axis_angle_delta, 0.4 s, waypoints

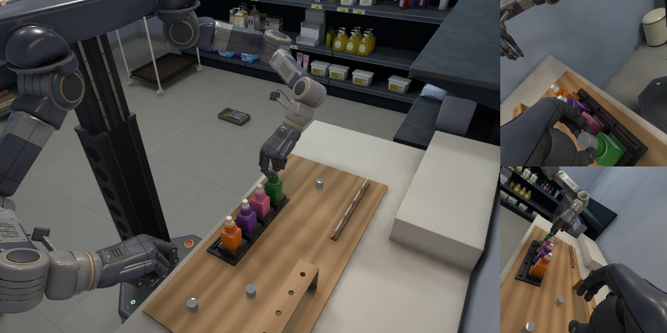R 465 -347 231, 12 32 -94, 32 88 34, 36, tips 15 22 124, 24 72 125, 6 72 125, -10 40 66, -22 40 59. L 449 110 143, -1 0 -100, 27 96 0, 15, tips 16 -31 124, 24 -62 125, 5 -60 125, -10 -43 56, -22 -42 51. Base. Camera 859 -578 803, -45 63 -63, 84 55 -5

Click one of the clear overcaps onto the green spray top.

right position: 0.1 0.0 0.0; gripper: 3.5; thumb: 0.0 0.0 0.0; middle: 0.0 0.0 0.0; ring: 0.0 0.0 0.0; little: 0.0 0.0 -0.1
left position: 0.0 0.0 -0.4; rotation: -0.15 -0.96 0.26 0.9; gripper: 0.0; thumb: 0.2 -2.3 -0.8; index: -0.2 1.2 -0.4; middle: 0.0 1.2 -0.5; ring: 0.0 0.0 0.0; little: 0.1 0.0 0.1
base: 0.0 0.0 0.0
